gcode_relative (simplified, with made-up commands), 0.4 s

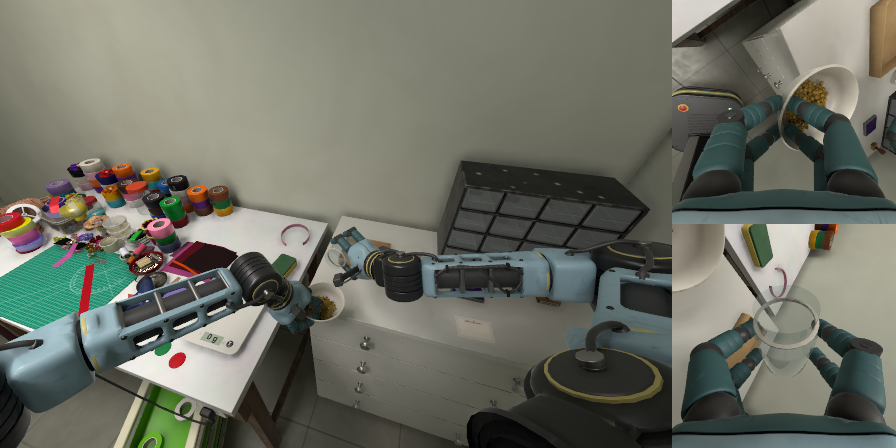R 525 -287 187, 88 -1 -47, 47 15 87, 51, tips 18 -32 130, 19 35 131, -19 36 131, -19 -31 131. L 456 -146 107, 10 -39 -91, 23 -89 40, 0, tips 18 8 130, 19 -7 130, -19 -7 131, -19 8 131. Camera 129 -43 643, 69 -37 -62, -48 -88 0

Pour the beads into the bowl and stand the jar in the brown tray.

T1 G91 G1 X41.7 Y-43.0 Z4.8 A28.4 B3.8 C-14.6 S35.6
